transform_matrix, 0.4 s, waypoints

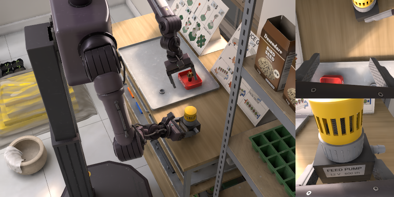R 426 -85 47, 89 23 -39, 25 -97 1, 80. L 450 57 188, 26 -23 -94, -96 5 -28, 90. Base. Camera -3 -1162 1454, 15 67 -73, 97 -26 -3
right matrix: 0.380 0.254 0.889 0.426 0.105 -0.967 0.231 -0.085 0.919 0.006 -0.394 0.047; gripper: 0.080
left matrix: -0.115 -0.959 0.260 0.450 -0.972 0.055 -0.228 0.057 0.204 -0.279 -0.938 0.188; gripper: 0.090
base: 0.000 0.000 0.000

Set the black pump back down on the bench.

right matrix: 0.378 0.200 0.904 0.490 0.082 -0.980 0.182 -0.140 0.922 0.005 -0.387 0.056; gripper: 0.067
left matrix: -0.100 -0.956 0.274 0.454 -0.971 0.033 -0.238 0.075 0.219 -0.290 -0.932 0.189
